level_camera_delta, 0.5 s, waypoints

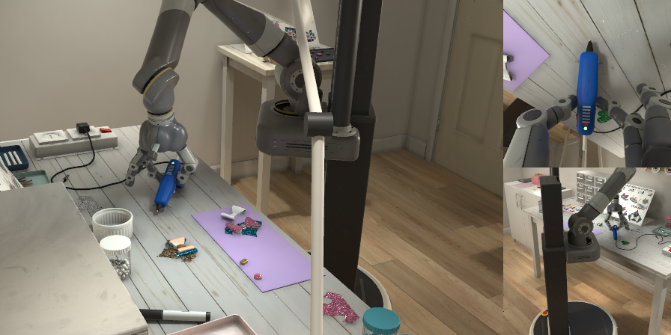R -177 661 1461, 7 96 27, -97 0 23, 28, tips 0 -27 175, 30 95 177, 0 24 178, -30 95 176. Base. Camera 1478, 2 39 92, 100 -4 0

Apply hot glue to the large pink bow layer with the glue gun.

R500505500500500500487t500499500i500501500m500501500r500501500 B500500500
